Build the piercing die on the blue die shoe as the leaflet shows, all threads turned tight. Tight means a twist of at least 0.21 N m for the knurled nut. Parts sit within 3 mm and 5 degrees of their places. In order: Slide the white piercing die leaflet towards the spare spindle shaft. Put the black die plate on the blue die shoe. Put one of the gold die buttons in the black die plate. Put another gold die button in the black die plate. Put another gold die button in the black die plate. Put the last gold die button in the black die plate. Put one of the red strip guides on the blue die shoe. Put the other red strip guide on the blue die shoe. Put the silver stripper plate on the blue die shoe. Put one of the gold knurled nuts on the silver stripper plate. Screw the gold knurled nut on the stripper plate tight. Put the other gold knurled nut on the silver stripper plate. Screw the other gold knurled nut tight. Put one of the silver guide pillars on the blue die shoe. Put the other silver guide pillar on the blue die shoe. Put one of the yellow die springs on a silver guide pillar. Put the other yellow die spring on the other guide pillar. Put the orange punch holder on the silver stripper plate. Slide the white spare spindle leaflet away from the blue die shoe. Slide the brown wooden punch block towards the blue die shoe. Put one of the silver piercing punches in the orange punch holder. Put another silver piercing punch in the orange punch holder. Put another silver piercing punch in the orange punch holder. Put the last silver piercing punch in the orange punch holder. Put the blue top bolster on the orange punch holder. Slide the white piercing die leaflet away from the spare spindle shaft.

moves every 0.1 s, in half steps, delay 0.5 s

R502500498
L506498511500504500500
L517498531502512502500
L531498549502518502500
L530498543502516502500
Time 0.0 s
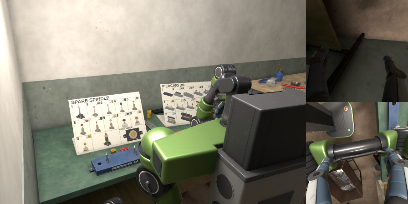C521 R593613481500600500464500593126t500425646i512574647m488574647e575638523 L444756427456588519528533410126t500575645i512426647m488426647e533713382

hold
L508498509502506500500
L502500502502502500500
hold
L500500500
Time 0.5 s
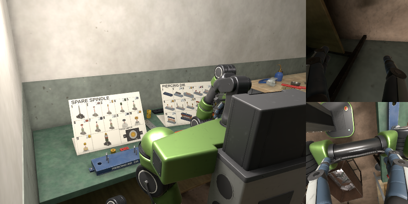C521 R593613481500600500464500593126t500425646i512574647m488574647e575638523 L447755433457587522522534409126t500575645i512426647m488426647e532713381

hold
L501498504500502500500
L503498522500508502500
L505500544500514502500
L517500572503524503500
L534500591503530503500
L557498594505536503500
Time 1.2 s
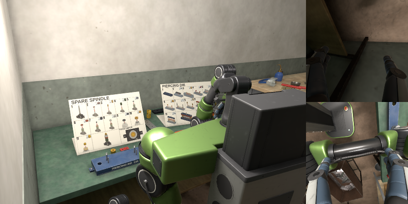C521 R593613481500600500464500593126t500425646i512574647m488574647e575638523 L449755435457587524519535408126t500575645i512426647m488426647e532713379

L577498584505536503500
L596496559506536501500
L609494530508532498500
L610490489507524494500
L605484455506516491500
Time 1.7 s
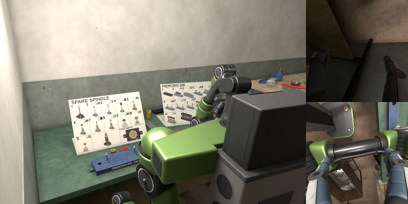C521 R593613481500600500464500593126t500425646i512574647m488574647e575638523 L452755445459586530508536407126t500575645i512426647m488426647e527714379

L589478426504508489500
L572472413504502489500
L550472420502498491500
L534476438500496492500
L516484462
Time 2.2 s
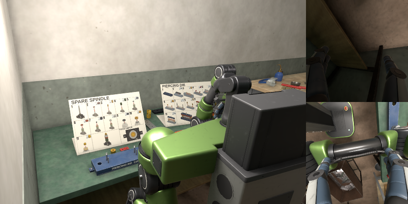C521 R593613481500600500464500593126t500425646i512574647m488574647e575638523 L471755456466585541486539409126t500575645i512426647m488426647e521712369

hold
hold
L502500498
hold
hold
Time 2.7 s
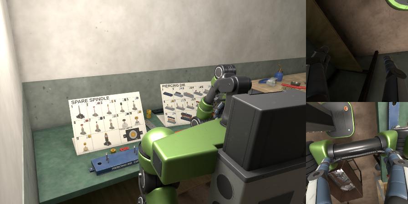C521 R593613481500600500464500593126t500425646i512574647m488574647e575638523 L485750441473586544486542410126t500575645i512426647m488426647e522703349

R500496498 L500498498
R500490498e500492500 L500490500e502490498
R502480498e500482500 L500480500e500480498
R502470498e502472500 L502470500e500468498
R502462498e502462500 L502462500e500460498
R502452500e500452500 L502450498e500452498
R502442500e500442502 L500440498e502448500
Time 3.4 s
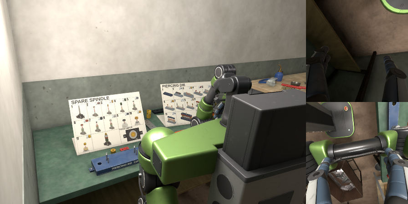C521 R593613481500600500464500593126t500425646i512574647m488574647e575638523 L486749439474586543488541410126t500575645i512426647m488426647e523701348

R502432498e500432502 L500432498e500446500
R502432498e498432502 L500434500e500446502
R500438498e498438500 L500438500e500444500
R500440498e500442500 L500440500e500444500
R500442498e500442500 L500442500e500444500
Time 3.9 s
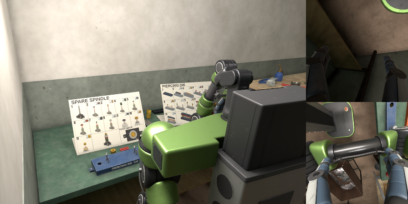C521 R593606481500600500464500593126t500425646i512574647m488574647e575632523 L486743439474586543488542410126t500575645i512426647m488426647e523695347

R502442498e500442500 L500442500e500444500
R502442498e500442500 L502442500e500444498
R502444498e500446500 L502444498e500444498
R502446498e500448500 L502446498e500444498
R502446498e500446500 L500444498e502444500
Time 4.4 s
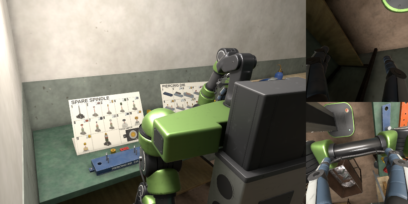C521 R593593481500600500464500593126t500425646i512574647m488574647e575619523 L486729439474586543488541410126t500575645i512426647m488426647e523684348

R502442498e500444500 L500442500e500444500
R502440500e500442500 L500440500e500444500
R502442500e500444500 L500444500e500444500
R502444498e500446500 L502444500e500444498
R502444498e500444500 L502444498e500444498
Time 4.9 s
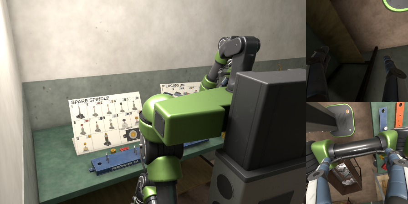C521 R593581481500600500464500593126t500425646i512574647m488574647e575607523 L486718439474586543488541410126t500575645i512426647m488426647e523672348

R502446498e500448500 L502446498e500444498
R500442498e500444500 L500442498e502444500
R500444498e500446500 L500442500e502444500
R502442498e500444500 L500440500e500444500
R502444498e500444500 L500442500e500444500
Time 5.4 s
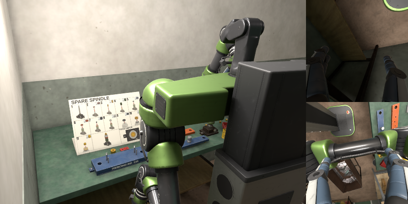C521 R593570481500600500464500593126t500425646i512574647m488574647e575595523 L486706439474586543488541410126t500575645i512426647m488426647e523660348

R502442498e500442500 L502442500e500444500
R502442498e500444500 L502444498e500444498
R502444498e500444500 L502444498e500444498
R502446498e500446500 L500446498e502444498
R502450498e500452500 L500450500e502444500
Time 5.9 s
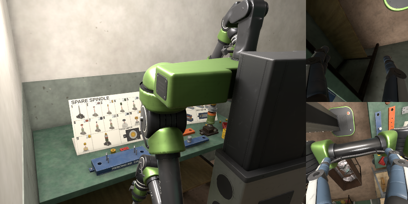C521 R593558481500600500464500593126t500425646i512574647m488574647e575583523 L486694439474586543488542410126t500575645i512426647m488426647e523648348

R502458498e502460498 L500458500e502446498
R502468498 L502468500e500458498
R502480498 L502480498
hold
hold
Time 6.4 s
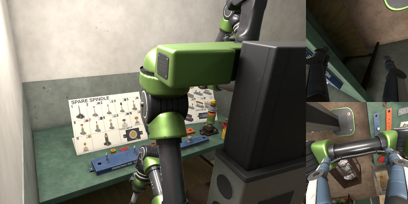C521 R593546481500600500464500593126t500425646i512574647m488574647e575572523 L486682439474586543488542410126t500575645i512426647m488426647e523637348

hold
hold
hold
R502496498 L500494500
R502488498e500490500 L500488500e500488500
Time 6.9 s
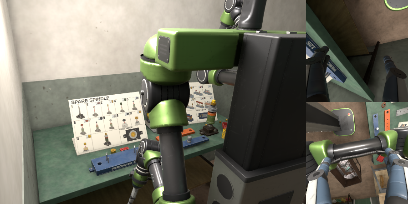C521 R593540481500600500464500593126t500425646i512574647m488574647e575566523 L486677439474586543488541410126t500575645i512426647m488426647e523629347

R502478498e500480500 L500478500e500476500
R502466498e500468500 L502466498e500464498
R502458498e500458500 L502458498e500456498
R502446498e500448500 L502446498e500450498
R502438498e498438500 L502438498e500446500
R502432498e498432502 L500432500e500446502
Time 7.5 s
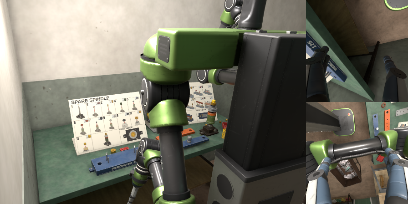C521 R593539481500600500464500593126t500425646i512574647m488574647e575565523 L486675439474586543488541410126t500575645i512426647m488426647e523629348

R502434498e498434500 L500434500e500444502
R500436498e500436500 L500434500e500444502
R500440498e500442500 L502440498e500442500
R502442498e500442500 L502442498e500442498
R502442498e500442500 L502442498e500442498
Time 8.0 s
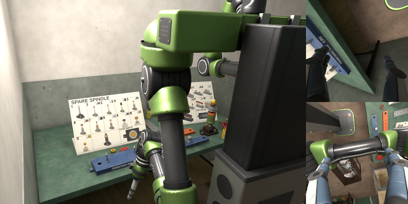C521 R593529481500600500464500593126t500425646i512574647m488574647e575556523 L486665439474586543488541410126t500575645i512426647m488426647e523619347

R502442498e500442500 L502442498e500442500
R502440498e500442500 L500440500e500444500
R502442498e500444500 L500442500e500444500
R502442498e500444500 L500442500e500444500
R502442498e500444500 L502442498e500442500
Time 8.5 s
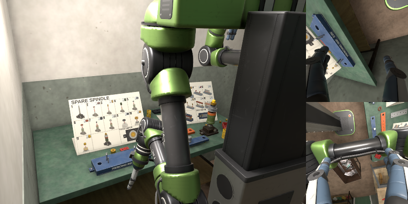C521 R593516481500600500464500593126t500425646i512574647m488574647e575543523 L486652439474586543488541410126t500575645i512426647m488426647e523608348

R502440498e500442500 L502440498e500442498
R502440498e500440500 L502440498e500442500
R502444498e500444500 L502444498e500442500
R502442498e500442500 L500440498e500444500
R502444498e500446500 L500444498e502444500
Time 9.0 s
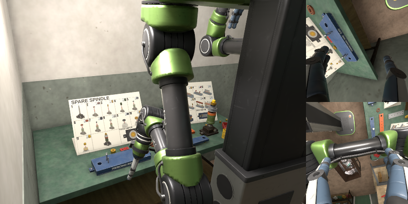C521 R593504482500600500464500593126t500425646i512574647m488574647e575531523 L486640439474586543488541410126t500575645i512426647m488426647e523596348

R502442498e500442500 L500442500e500444500
R501442496e500442500 L502442500e500442500
R501440496e500442500 L502440500e500442500
R501440496e500442500 L502440498e500442500
R502442498e500442500 L502442498e500442500
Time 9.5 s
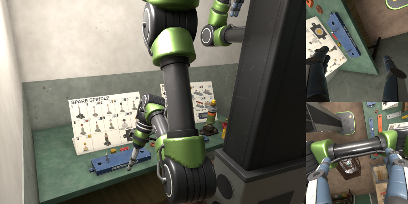C521 R593492482500600500464500593126t500425646i512574647m488574647e575519523 L486628439474586543488541410126t500575645i512426647m488426647e523584348

R502442498e500444500 L502442498e500442500
R502444498e500446500 L502444498e500442500
R502448498e502450500 L502448498e502442498
R502456498e502458498 L500456498e502444498
R502466498 L500466498e502458500
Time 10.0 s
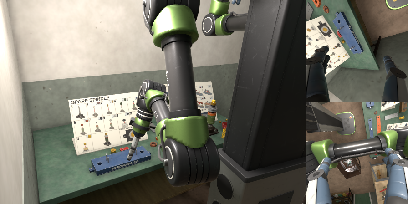C521 R593480481500600500464500593126t500425646i512574647m488574647e575507523 L486616439474586543488542410126t500575645i512426647m488426647e523572348

R502478498 L502478498e500474500
L502488498
hold
hold
hold
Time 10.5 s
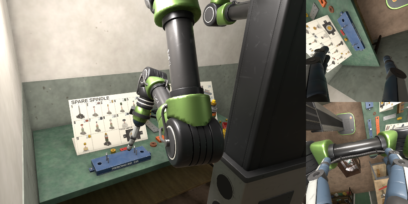C521 R593469482500600500464500593126t500425646i512574647m488574647e575496523 L486606439474586543488542410126t500575645i512426647m488426647e523559347

R499500504494494491500 L498492519508500500500
R496500511486488481500 L493488542517498503500
R490504522477480468500 L485478573529498502500
R484506530471474459500 L479470594537498502500
R477510536468468454500 L474460608544496503500
R475512538467466452500 L470452611546494503500
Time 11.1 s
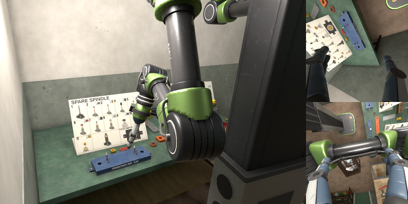C521 R593468482500600500464500593126t500425646i512574647m488574647e575493523 L486604439474586543488541410126t500575645i512426647m488426647e523556347

R473514538469464449500 L468444607547494502500
R471518539471462449500 L467438603548492504500
R469520539473462449500 L461432596548490504500
R468524542473460449500 L458428591550488504500
R466524544473460449500 L450422582549488502500
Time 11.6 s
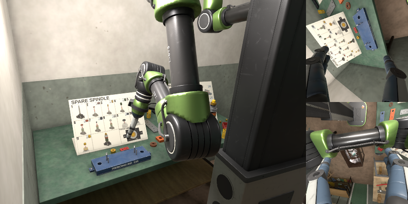C521 R591469486522596485454524586126t500425646i512574647m488574647e567505515 L483599454472576559488558419126t500575645i512426647m488426647e523560354

R463528547475460448500 L444418575549486502500
R461528547475458448500 L436414563550482504500
R461530547477458450500 L429412552550480504500
R459532548477458450500 L422412535550478504500
R459534548477458450500 L414412518547476502500
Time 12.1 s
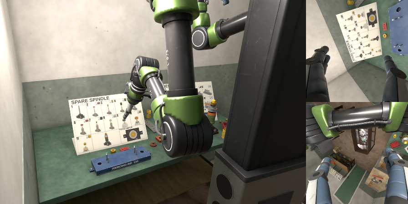C521 R586472495560576476450559563126t500425646i512574647m488574647e559522501 L475586477467552578492581442126t500575645i512426647m488426647e522565364

R458536552477456450500 L410416499546474503500
R456536554477456450500 L409422487544472503500
R453536557477456450500 L424440477535476503500
R451538557477456450500 L440456476527480502500
R449538560477456450500 L465474481
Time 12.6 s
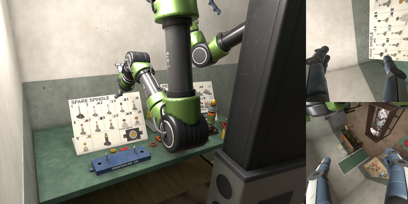C521 R578477506589544487463586536126t500425646i512574647m488574647e559538486 L461568491456522587496596473126t500575645i512426647m488426647e523568374

R448540562475456450500
R446540565475456450500
R443544567476456452500
R439546570476454452500
R435546571475454450500
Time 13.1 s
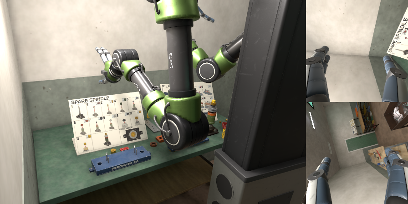C521 R568484518599509511490599512126t500425646i512574647m488574647e565551474 L443554489441498581498600501126t500575645i512426647m488426647e525569380

R433546571475456450500
R429546572475456450500
R427548573473456450500
R426548573473456450500
R421550572475458448500
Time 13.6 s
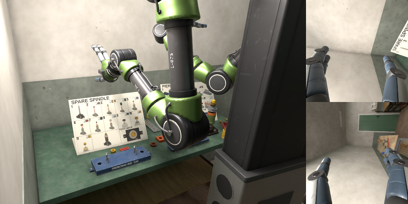C521 R556492533588480542524597496126t500425646i512574647m488574647e574559465 L441552488439495579497600504126t500575645i512426647m488426647e525569380

R419550572475458448500
R417552571474458446500
R416550569474458446500
R416552569476460446500
R416552567476460446500
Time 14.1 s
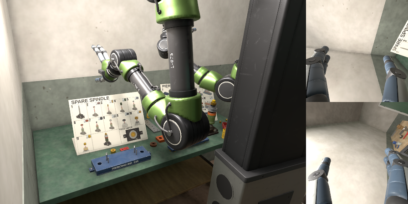C521 R540501549560464572558581491126t500425646i512574647m488574647e583564460 L441552488439495579497600504126t500575645i512426647m488426647e525569380

R416554569476460446500
R418554566476462444500
R420554568476462444500
R424554567475464442500 L502498498
R430554566475464442500
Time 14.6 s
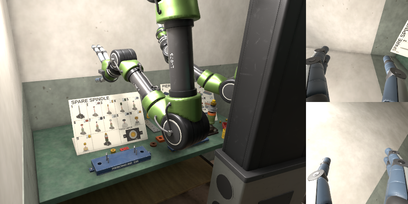C521 R521513565522464591585552500126t500425646i512574647m488574647e587566461 L441552488439495579497600504126t500575645i512426647m488426647e525569380

R434554565475464442500
R440552564473466442500
R446550563473466442500
R453546557471468443500
R460542551470468443500
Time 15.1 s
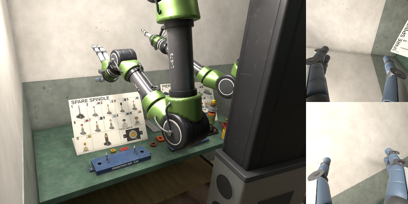C521 R503525580485479597597517518126t500425646i512574647m488574647e585563468 L441552488439495579497600504126t500575645i512426647m488426647e525569380

R466536544468470443500
R473528536466470444500
R481518525464472444500
R486508513464472444500
R491496496462474445500
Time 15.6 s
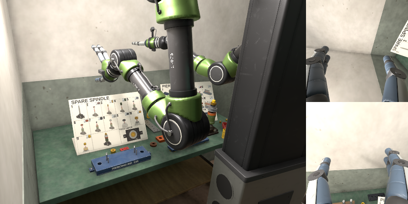C521 R489538593460509591590483541126t500425646i512574647m488574647e579553484 L441552488439495579497600504126t500575645i512426647m488426647e525569380

R497486484462476447500
R503478475468480454500
R506478472474484465500
R506484478483490479500
R505490487
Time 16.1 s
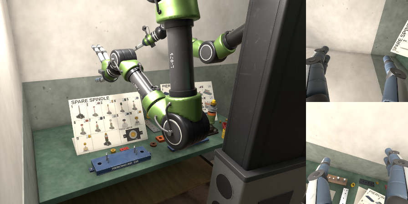C521 R483545601453547575568465565126t500425646i512574647m488574647e569532501 L441552488439495579497600504126t500575645i512426647m488426647e525569380

hold
hold
hold
hold
hold
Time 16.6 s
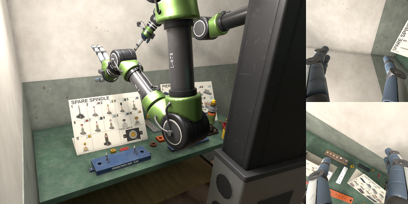C521 R482543597462574556547463580126t500425646i512574647m488574647e562509510 L441552488439495579497600504126t500575645i512426647m488426647e525569380

hold
R505496495 L503496497
R507496494
hold
L503498497
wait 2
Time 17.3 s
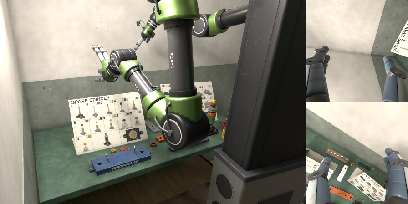C521 R482543596463575554545464581126t500425646i512574647m488574647e561508511 L441552488439495579497600504126t500575645i512426647m488426647e525569380

R521512493497502497500 L511506502492504502500t500493500i500507500m500507500
R541528491492506493500 L520514508480508502500t500488500i500512500m500512500
R571548489492512490500 L532522516466516505500t500489500i500511500m500511500
R591562487491514488500 L543528520455522508500t500489500i500511500m500511500
R605570484495514487500 L551530520449528509500t500489500i500511500m500511500
R613572482497512486500 L555528517447532511500t500489500i500511500m500511500
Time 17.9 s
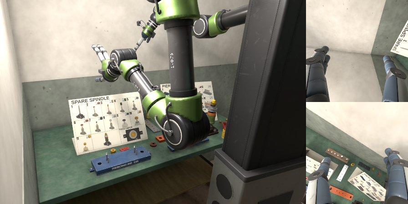C521 R483542596463575554546464581126t500425646i512574647m488574647e562509510 L441552488439495579497600504126t500575646i512426647m488426647e525569380

R614570478503510485500 L558524514447534511500t500489500i500511500m500511500
R617566475506508482500 L560520514450536513500t500489500i500511500m500511500
R619562473513508483500 L562514513452538514500t500489500i500511500m500511500
R620558470515506483500 L564508513454542516500t500489500i500511500m500511500
R622552468519504484500 L566502515457544517500t500497500i500502500m500502500
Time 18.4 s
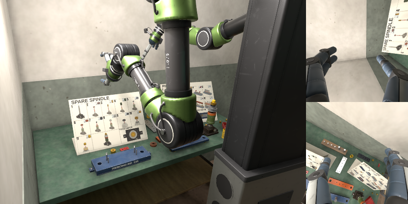C521 R499554594473580553549464579126t500425646i512574647m488574647e568521508 L448558491450515585491597477093t500556646i512445647m488445647e522570382

R624546466523502483500 L569496516459546519500t500487498i500510499m500510499
R625540463527500482500 L567490518463546520500t500497499i500502499m500502499
R629534460529498482500 L565486519468546521500t500486497i500512498m500512498
R627524455531496481500 L555484519476542520500t500502500i500500501m500500501
R629516452533494481500 L542486516483532516500t500503501i500499501m500499501
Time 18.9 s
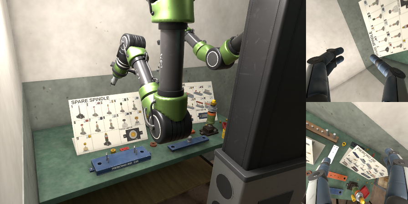C521 R523567589485579559549454574126t500425646i512574647m488574647e579542498 L461562494470541586471582451061t500539646i512462647m488462647e515572389

R626506449537492480500 L526490509491520508500
R626496447539492480500
R623486443540492477500
R622476439542492477500
R618468438542490477500
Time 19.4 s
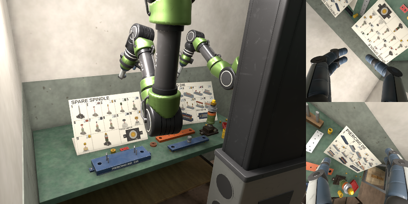C521 R549575581493567574541435564126t500425646i512574647m488574647e593559481 L475560498490558581443563447045t500531644i512468646m488468646e511572398

R613458437544490476500 L500498498
R610448438546490476500
R605442437548490476500
R601434438550492475500
R593432439551494479500
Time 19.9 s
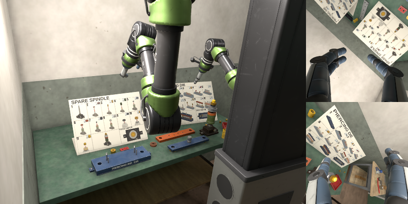C521 R575572570496545589525414545126t500425646i512574647m488574647e606570458 L477560499493560580438560449051t500535645i512467647m488467647e510572401

R577436449545498482500
R557450461536500488500
R534468476
R518484488
hold
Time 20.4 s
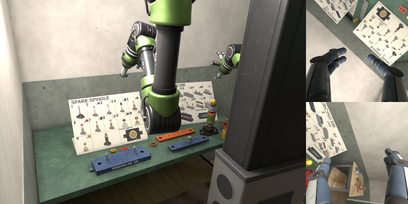C521 R597561557494515599507401515126t500425646i512574647m488574647e615572431 L477560499493560580438560449051t500535645i512467647m488467647e510572401

hold
hold
hold
hold
hold
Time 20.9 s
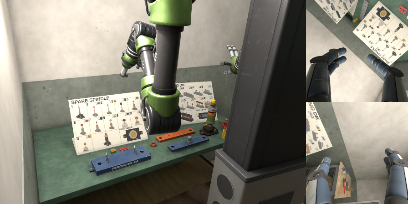C521 R606552551494496600500400496126t500425646i512574647m488574647e615570415 L477560499493560580438560449051t500535645i512467647m488467647e510572401

R498500498
L499500496
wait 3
L502498498
B505502496
B513504489
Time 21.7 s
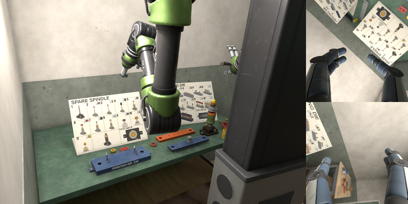C521 R606552551494496600500400496126t500425646i512574647m488574647e615570415 L477560499493560580438560449051t500535645i512467647m488467647e510572401

B523507481
R495502505500500500500 B531510475
R494504509 B539513468
B546515462
B553516457
B557517454
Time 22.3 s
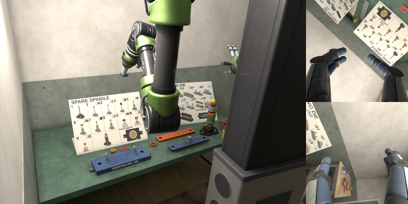C521 R608552551496496600500400496126t500425646i512574647m488574647e614570416 L478559501494560580437560451051t500535645i512467647m488467647e508572404

B559517452
B560518451
L502498500500500502500 B560518451
L502498498 B558517452
B555516455
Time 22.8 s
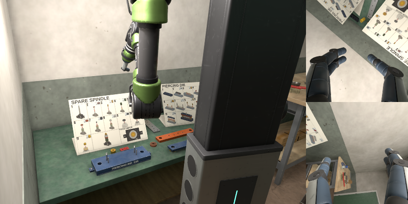C521 R612552565508495600499400496126t500425646i512574647m488574647e602569429 L477560531504560580432560459051t500535645i512467647m488467647e496572430

B550515459
B543514464
B536511470
B528509476
B519506484
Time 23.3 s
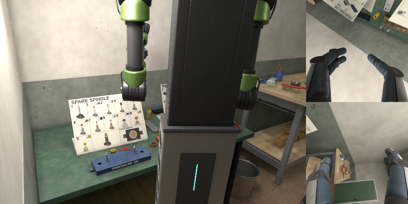C521 R622552582526496596498400496126t500425646i512574647m488574647e588569450 L483560574519560578425560472051t500535645i512467647m488467647e483572470

B510504492
hold
hold
hold
hold
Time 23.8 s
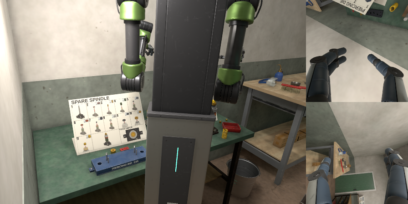C521 R631552593538496592498400496126t500425646i512574647m488574647e580569465 L492560602528560575422560481051t500535645i512467647m488467647e479572499

hold
hold
hold
hold
hold
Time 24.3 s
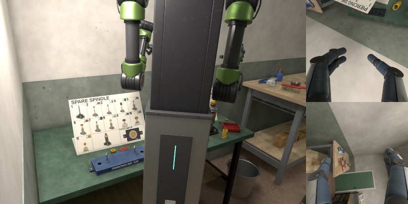C521 R632552593539495592498400496126t500425646i512574647m488574647e579569467 L493559604529560575422560483051t500535645i512467647m488467647e479572502

hold
hold
hold
hold
R500502498 L500502498
